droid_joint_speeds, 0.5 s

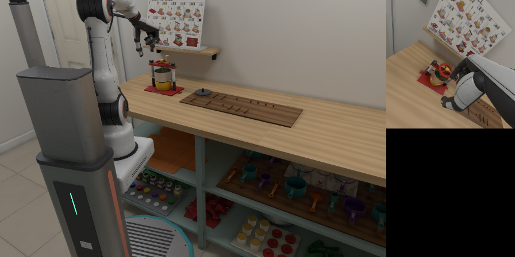R joints -15 0 98 -40 58 25, 639 96 1134, 3 -1 -100, 96 -27 3, 45, tips 20 21 176, 21 112 177, 9 62 106, -14 57 94, -30 55 85. Torso joints 467. Base. Camera -795 -582 1495, 84 25 -48, 27 -96 -3

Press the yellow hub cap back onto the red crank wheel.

done
